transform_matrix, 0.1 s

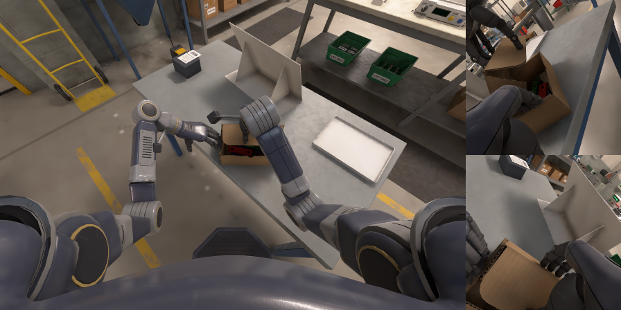R 468 -42 977, 4 0 -100, 100 -3 4, 65, tips 15 6 125, 21 86 125, 4 87 125, -13 84 121, -26 82 111. L 454 111 883, 2 -17 -98, -4 98 -18, 96, tips 15 12 123, 21 -104 125, 4 -106 125, -12 -106 121, -28 -105 102. Base. Head 0 60. Camera 97 0 1454, 50 0 -87, 0 -100 0
right matrix: 0.027 0.999 0.039 0.468 1.000 -0.027 0.002 -0.042 0.003 0.039 -0.999 0.977; gripper: 0.065; thumb: 0.015 0.006 0.125; index: 0.021 0.086 0.125; middle: 0.004 0.087 0.125; ring: -0.013 0.084 0.121; little: -0.026 0.082 0.111
left matrix: -0.999 -0.042 0.023 0.454 -0.046 0.984 -0.175 0.111 -0.015 -0.175 -0.984 0.883; gripper: 0.096; thumb: 0.015 0.012 0.123; index: 0.021 -0.104 0.125; middle: 0.004 -0.106 0.125; ring: -0.012 -0.106 0.121; little: -0.028 -0.105 0.102
base: 0.000 0.000 0.000
head: 0.001 1.052

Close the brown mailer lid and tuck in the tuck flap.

right matrix: 0.027 0.994 0.108 0.469 1.000 -0.026 -0.007 -0.043 -0.004 0.108 -0.994 0.962; gripper: 0.050; thumb: 0.015 0.013 0.125; index: 0.021 0.083 0.125; middle: 0.004 0.085 0.125; ring: -0.013 0.083 0.122; little: -0.027 0.084 0.109
left matrix: -0.999 -0.046 0.009 0.453 -0.047 0.989 -0.140 0.113 -0.002 -0.140 -0.990 0.875; gripper: 0.088; index: 0.021 -0.106 0.124; middle: 0.004 -0.096 0.127; ring: -0.012 -0.107 0.121
